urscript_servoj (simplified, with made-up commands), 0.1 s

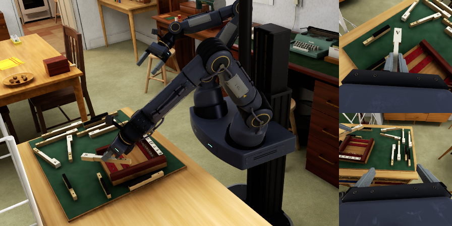R joints 13 -44 -14 137 13 37 119, 298 -309 246, 79 14 -59, 24 -97 9, 110. L joints -11 36 -8 96 47 16 100, 617 89 109, 57 -44 -69, -61 -79 0, 11. Torso joints 461. Base. Camera 768 1170 844, -31 -82 -48, -91 40 -9
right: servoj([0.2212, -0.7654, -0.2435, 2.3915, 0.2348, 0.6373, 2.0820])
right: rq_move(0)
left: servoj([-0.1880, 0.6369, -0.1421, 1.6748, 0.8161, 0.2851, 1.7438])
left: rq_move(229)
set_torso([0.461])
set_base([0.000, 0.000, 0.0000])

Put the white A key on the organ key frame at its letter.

left: servoj([-0.2848, 0.5826, -0.1698, 1.8169, 0.8888, 0.0781, 1.8414])
left: rq_move(255)
